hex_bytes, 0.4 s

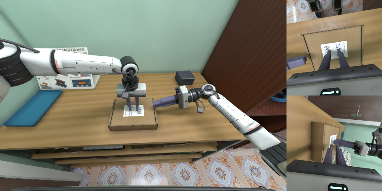R 66 415 319, -94 34 -3, -34 -94 -1, 13. L -53 443 314, 0 100 0, -100 0 -4, 28. Base. Head 0 47. Camera 531, 0 73 68, 100 0 0

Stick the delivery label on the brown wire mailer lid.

7F986E64D800800800E568087468A3800800800C8A800800800800800
